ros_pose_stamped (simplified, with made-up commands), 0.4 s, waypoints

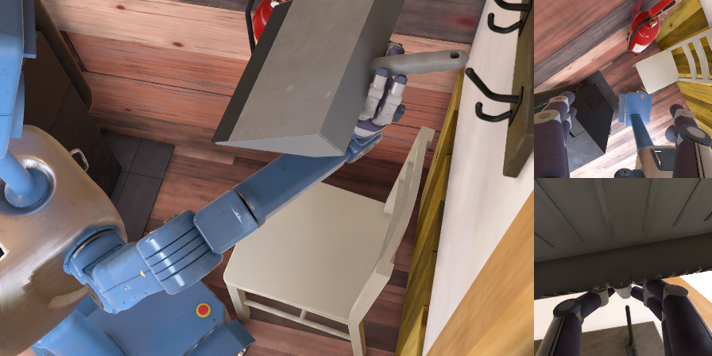R 506 -504 1717, -1 -25 97, -85 -51 -14, 16, tips 0 -17 144, 12 15 146, -12 17 147. L 558 213 1442, 9 -1 -100, -3 -100 0, 126, tips 0 75 146, 12 -74 147, -12 -74 147. Camera 113 -789 2372, 25 38 -89, 74 -67 -8
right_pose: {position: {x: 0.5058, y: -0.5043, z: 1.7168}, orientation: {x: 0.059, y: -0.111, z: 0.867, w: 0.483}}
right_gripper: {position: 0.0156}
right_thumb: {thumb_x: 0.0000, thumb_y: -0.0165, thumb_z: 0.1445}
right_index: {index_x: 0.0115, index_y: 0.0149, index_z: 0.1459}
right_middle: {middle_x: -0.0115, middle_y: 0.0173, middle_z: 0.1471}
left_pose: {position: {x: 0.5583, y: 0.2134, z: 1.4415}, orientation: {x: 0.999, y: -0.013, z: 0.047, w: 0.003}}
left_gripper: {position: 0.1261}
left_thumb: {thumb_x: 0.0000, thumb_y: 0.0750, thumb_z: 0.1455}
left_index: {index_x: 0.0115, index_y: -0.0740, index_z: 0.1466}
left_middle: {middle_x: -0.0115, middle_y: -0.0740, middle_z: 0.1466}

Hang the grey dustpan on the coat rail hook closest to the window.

right_pose: {position: {x: 0.5052, y: -0.5045, z: 1.7205}, orientation: {x: 0.070, y: -0.137, z: 0.858, w: 0.490}}
right_gripper: {position: 0.0009}
right_thumb: {thumb_x: 0.0000, thumb_y: 0.0105, thumb_z: 0.1305}
right_index: {index_x: 0.0115, index_y: -0.0041, index_z: 0.1399}
right_middle: {middle_x: -0.0115, middle_y: -0.0107, middle_z: 0.1321}
left_pose: {position: {x: 0.5575, y: 0.2143, z: 1.4425}, orientation: {x: 0.999, y: -0.013, z: 0.044, w: 0.002}}
